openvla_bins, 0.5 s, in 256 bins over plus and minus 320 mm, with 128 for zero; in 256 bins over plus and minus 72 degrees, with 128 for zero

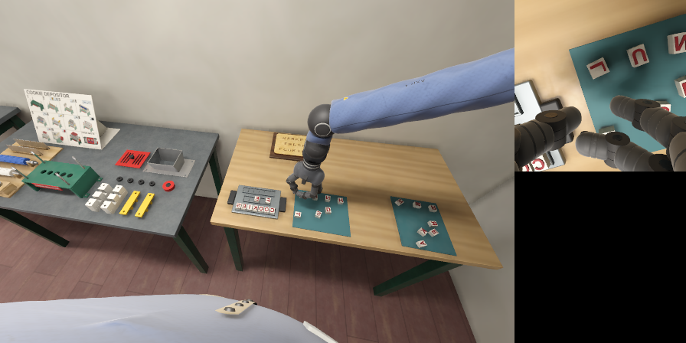R 186 89 850, 0 64 77, 86 39 -33, 12, tips 0 -30 176, 15 19 178, -15 -11 160. Base. Camera 800, 0 -64 -77

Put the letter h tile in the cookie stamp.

179 131 131 127 126 125 20 128 128 128 128 128 128 128 128 128 128 128 128
